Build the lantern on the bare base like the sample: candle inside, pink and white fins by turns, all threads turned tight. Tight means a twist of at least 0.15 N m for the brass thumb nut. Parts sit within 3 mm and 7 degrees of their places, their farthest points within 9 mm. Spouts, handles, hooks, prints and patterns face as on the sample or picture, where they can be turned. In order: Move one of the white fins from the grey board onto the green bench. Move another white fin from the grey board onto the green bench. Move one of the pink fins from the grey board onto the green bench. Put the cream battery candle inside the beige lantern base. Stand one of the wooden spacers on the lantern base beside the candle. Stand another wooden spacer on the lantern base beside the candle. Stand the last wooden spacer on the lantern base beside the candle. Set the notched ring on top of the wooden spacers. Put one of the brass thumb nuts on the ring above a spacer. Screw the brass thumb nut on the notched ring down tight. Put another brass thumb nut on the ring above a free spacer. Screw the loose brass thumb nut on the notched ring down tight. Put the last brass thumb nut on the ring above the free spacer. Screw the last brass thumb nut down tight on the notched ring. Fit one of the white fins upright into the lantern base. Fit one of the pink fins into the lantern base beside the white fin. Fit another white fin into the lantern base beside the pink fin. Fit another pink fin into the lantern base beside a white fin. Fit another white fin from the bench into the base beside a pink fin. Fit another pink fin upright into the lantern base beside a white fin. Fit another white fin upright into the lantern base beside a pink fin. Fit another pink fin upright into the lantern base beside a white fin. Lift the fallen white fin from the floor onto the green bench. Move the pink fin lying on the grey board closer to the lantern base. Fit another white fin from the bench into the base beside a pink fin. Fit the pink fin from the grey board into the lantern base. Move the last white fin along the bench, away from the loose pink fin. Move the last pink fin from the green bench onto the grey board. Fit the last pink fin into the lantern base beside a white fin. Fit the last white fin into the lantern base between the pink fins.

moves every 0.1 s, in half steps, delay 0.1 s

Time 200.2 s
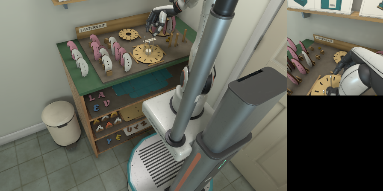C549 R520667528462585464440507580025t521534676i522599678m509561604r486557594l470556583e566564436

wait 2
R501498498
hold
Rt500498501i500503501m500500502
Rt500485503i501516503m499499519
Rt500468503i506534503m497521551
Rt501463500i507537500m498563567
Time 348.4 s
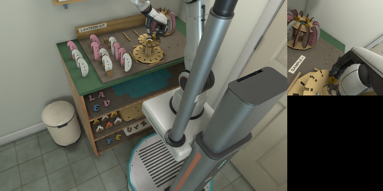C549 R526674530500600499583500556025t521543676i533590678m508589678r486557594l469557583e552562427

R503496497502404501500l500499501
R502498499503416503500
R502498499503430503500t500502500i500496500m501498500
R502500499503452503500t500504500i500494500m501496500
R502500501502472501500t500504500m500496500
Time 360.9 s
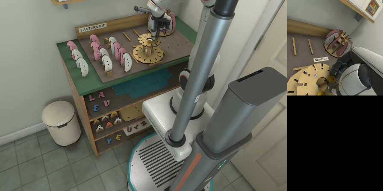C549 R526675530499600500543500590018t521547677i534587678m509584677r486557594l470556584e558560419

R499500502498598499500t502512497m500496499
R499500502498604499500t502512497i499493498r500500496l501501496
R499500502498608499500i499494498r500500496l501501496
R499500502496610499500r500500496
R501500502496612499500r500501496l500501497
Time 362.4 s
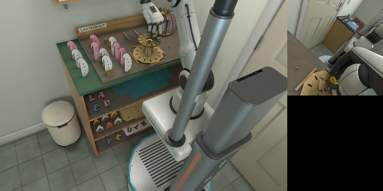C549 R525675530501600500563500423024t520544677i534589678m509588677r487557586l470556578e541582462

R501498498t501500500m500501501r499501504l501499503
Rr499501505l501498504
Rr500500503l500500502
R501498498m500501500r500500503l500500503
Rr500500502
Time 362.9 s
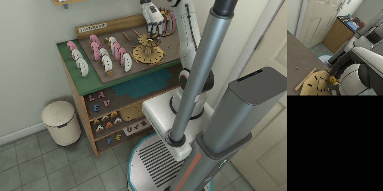C549 R525675530500600500563500423025t521543677i534590678m509589678r486557592l470555583e541582462

Rl500500502
R502496499502488501500r500500501
R503494497502472501500
R501494496500452500500
R501498496500434500500l501500501
R501498496500416500500
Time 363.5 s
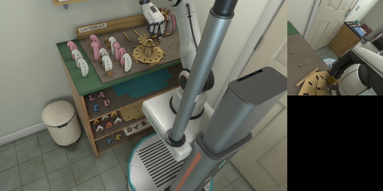C549 R525674530500600500582500442025t521543677i534590678m509590678r486557594l469555584e540577455

R501498496500402500500
R501496498502396499500
R503496497502394499500
R503496497502392499500
R503498497502396501500
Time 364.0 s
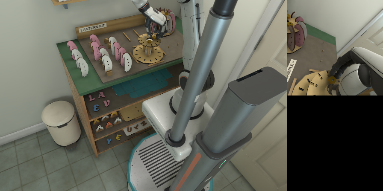C549 R526674530500600499595500532025t521543677i534590678m509590678r486557594l470555585e548564433

R502498499502400501500
R503498497502402501500
R503496497504412501500
R503496497503424503500t501501500i500499500m500499500
R502498499501442502500t501506500i500494500m500495500
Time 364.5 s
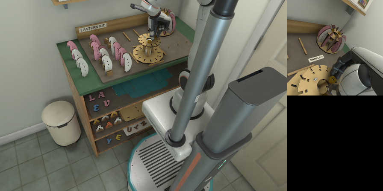C549 R526674530501600499534500594025t521543677i534590678m509590678r486557594l470555585e560559416

R504502501501462502500
R502502501501486502500t500505500i500494500m500495500
R502500499501510502500t500501499i500498499m500499499
R501500498500536500500t500506498i499496499m500498499r500500499l500500499
R501502498500558500500t501510497i499494498m500496498r500500496l500500496
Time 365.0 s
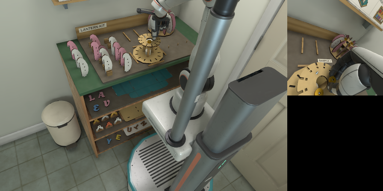C549 R526675530499600500518500598018t521547677i534586679m509586678r486557594l470555585e561559415

R500500500500578500500t501511497i498493498m499494498l501500496
R500500500500590500500r500500496l501501496
R500500500499596498500t502511497r500500496l501501496
R500500500499602498500r500500496
R500500500498608499500r500501496l501501497
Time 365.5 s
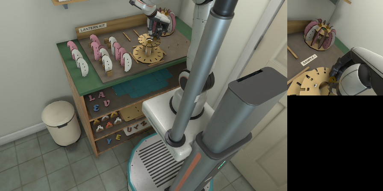C549 R526675530499600501582500557016t521548676i533585678m508584678r486557588l470556579e549563431

R502500501496610499500i499493498r500501496l500501497
R502500501496612499500
R502500499498612501500r499501496l500501497
R502500499498608501500t501508498i499496499m500498499r500500498
R502500499498598501500t500502500i500499500m500499500r500500501l500500501
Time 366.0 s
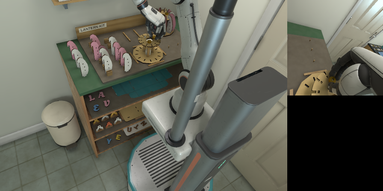C549 R525675530500600502591501459015t521548677i534585678m508584678r486558582l470558574e540577454

R500500500498578501500t500499500i500501500m500501500
R501500498498542501500t500499500i500502500m500502500r500500502
Rt500498500i500502500m500502500
Rt500498500i500503500m500503500
R502498499499500502500t500497500i500503500m500503500
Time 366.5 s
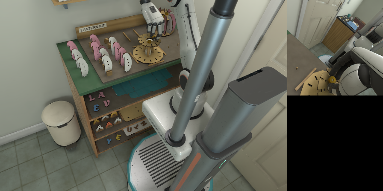C549 R525675530501600500563500423020t521545677i534587679m508586678r487558584l469558576e541582462

R502498499
R502496499500496500500t500499500i500502500r500499503l500500502
R501496498500482500500r499500505l500499502
R501494498499464502500i500500499r499500505l500499502
R501496496500444500500r500500506l500500502
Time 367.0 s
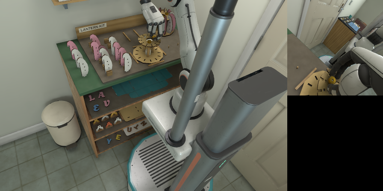C549 R525675530500600500570500429026t521543677i534590679m508589678r486557588l469557578e540580459

R503498497500426500500m501501500r500500503l500500502
R501498496502408501500r500500503l500500502
R502496499502398499500r500500502l500500502
R501496496502396499500r500500502l501500502
R501498496502396501500l501500502
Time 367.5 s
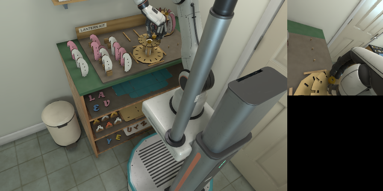C549 R526674530499600499600501500026t521543677i534590678m509590678r486557593l469557581e544568441

R502496499502394501500l501500502
R502496499504394501500l500499502
R503496497504400501500
R503498497504406501500l500499501
R502498499504416501500l501499501
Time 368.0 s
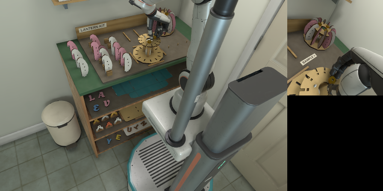C549 R526674530500600499557501582026t521543677i534590678m509590678r486557594l469556584e558560420

R502498499501430502500t500504499i500498500m500497500
R502498499501450502500t500506499i500496500m500495500
R504500501503472503500t500506500
R502500501502496501500i500496500m500499500
R502500499500520500500t500498500i500496500
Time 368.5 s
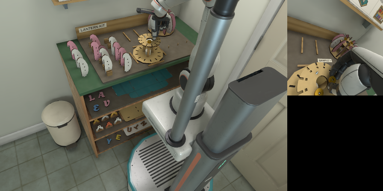C549 R526675530500600500512500599018t521547677i534586678m509586678r486557594l470555584e562559414

R501502498500544500500t501502499i499499500m500498499
R500502500500566500500t501507498i499498499m499495499r500500497l500501497
R500500500500582500500t501511497i499496498m499494498r500500496l501500496
R500500500500594500500r500500496l501501496
R500500500499600498500t501511497i499495498r500500496l501501496
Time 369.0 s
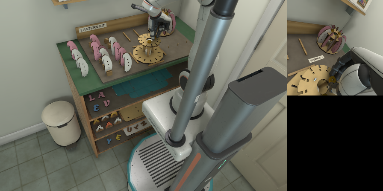C549 R526675530499600500562501578015t521548676i534585678m509583677r486557591l470556581e554561424

R500498500497604497500i499495499r500500496l501501496
R500498500496610499500r500500496
R502500501498610499500r500501496l500501497
R502500501498612499500r500501496l500501497
R502500501496612501500t501510497
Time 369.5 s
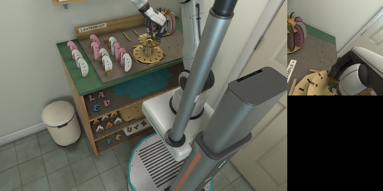C549 R525675530500600502599500490014t521549676i534585678m508583677r486557585l470557576e541572448

R502500501496604501500t501505499i499498500m500499500r500500499l500499500
R502500501498592501500t500499500i500500499m500501500r500499502l500499502
R502500499498562501500i500501500
Rt500498500i500502500m500502500l501500501
R502498499499506502500t501499500i500503500m500503500
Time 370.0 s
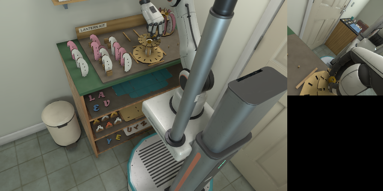C549 R525675530501600500564500423017t520546677i534586678m508584677r487557585l470557576e541582462

Rt501498500i500503500m500503500
hold
R501498498499490502500m500501500
R501496498499474502500t500499500m500501500r500500503l500500502
R501494496500456500500m500502500l500499505
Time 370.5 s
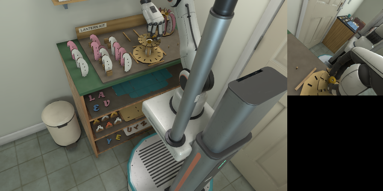C549 R525675530499600500567500426022t521544677i534589678m508587677r487557585l470557576e541581460

R501496496502438501500l500499505
R501498496502420501500r499500503l500499505
R503498497501404498500m500501501r499500503
R502496499502394499500l500500503
R501496498502394499500r500500503
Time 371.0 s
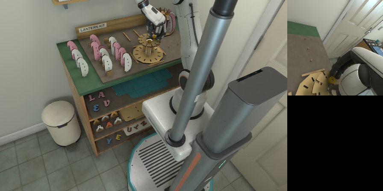C549 R526675530499600499599500488024t521544677i534589678m508590678r486556591l469555583e543570444

R501496496502394501500l501500501
R503498497502394501500r500501502
R503498497504398501500
R502498499504402501500
R502496499504410501500
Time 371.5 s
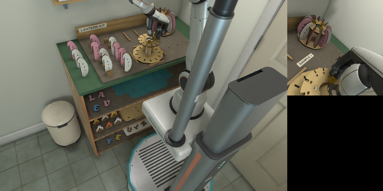C549 R526675530500600499565501576024t521544677i534589678m508590678r486557593l470555585e556560422

R502496499501420502500
R503498497501438502500t500505500i500495500m500495500
R502500499503458503500
R502500501i500498500m500494500
R502500501502506501500t500504500i499501500m500494500
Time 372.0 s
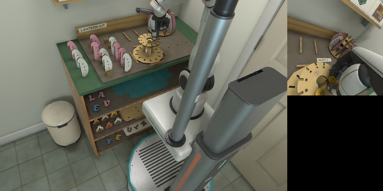C549 R526675530500600499512501599017t521548677i534586678m508586678r486557593l470555585e562559414

R501500498500530500500t500499500m500494500
R501500498500552500500t501504499i499496499m500499499
R500502500500572500500t501507497i499493498m500497497r500500497l500501497
R500500500500588500500t501512497i499491498m500496497r500500496l501500496
R500500500498598499500t501511497i499493498r500500496l501501496
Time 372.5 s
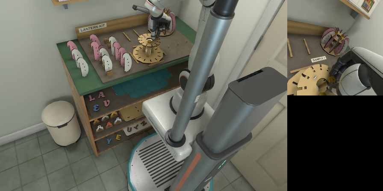C549 R526675530499600500553500585015t521548676i534586678m509583678r486557592l470556583e556560421

R500500500499604498500r500500496l501501496
R500500500497606497500r500500496l501501496
R500500500496610499500m500498499r500501496
R502500501496612499500r500501496l500501497
R502500501498612499500r500501496l500501497
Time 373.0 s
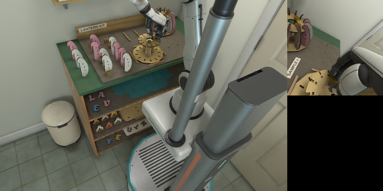C549 R526675530499600501600501503014t521548677i534585678m509582678r486557586l470557577e542570445

R502500501498610501500t502508498i499496499r500500498l500500498
R502500501498600501500t501503500i500499500m500499500r500500501l501499501
R502500501498584501500t500499500i500501500m500501500r500500503
R502500499498548501500t500499500i500501500r500500502
R502500499498516501500t500498500i500502500m500502500l500500501
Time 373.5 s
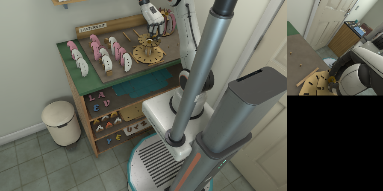C549 R525675530501600501565500424017t520547677i534586678m509584678r487558585l470557577e541582461

Rt501498500i500503500m500503500
R502500499499500502500t501497500i500504500m500504500
Ri500502500
Rm500503500r500500503l501500502
R501496498500498500500l500500502
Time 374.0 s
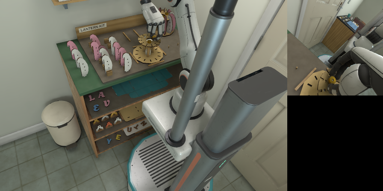C549 R526675530500600500563500423024t520543677i534590678m509588678r487558585l470557577e541582462

R501494498500484500500t501500500r500498504l500500504
R501494498500468500500r499500503
R501496498500448500500r499500503
R501498498502430501500r500500503l500500502
R501496496502414501500r500500503
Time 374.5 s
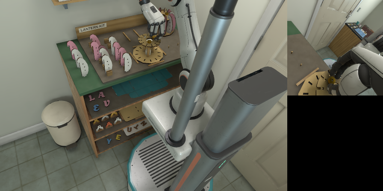C549 R525675530499600499584500445025t521543677i534590678m509589678r486557591l469557582e540577455

R503496497502402499500l500499502
R503496497502394499500
R501498496502394499500l501499501
R501496498502394501500l501499501
R501496498502396501500
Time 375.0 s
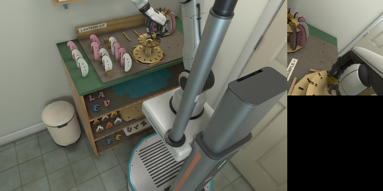C549 R526675530500600499594500535025t521543677i534590678m509589678r486557593l469556584e548564433

R503498497502398501500
R503498497502402501500
R502496499503414503500
R502496499503426503500t500503500i500497500m500499500
R504500499503446503500t500506500i500494500m500495500
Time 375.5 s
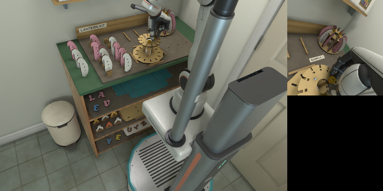C549 R526675530500600499532501595025t521543677i534590678m509589678r486557593l470555585e561559416

R504502499503468503500
R502500501502492501500t500506500m500495500
R502500501500514500500t500500499i499500499m500495500
R500500500499540502500t500505498i499496498m500499499l500500499
R501500498500562500500t501509497i499494498m500498498r500501497l500501497
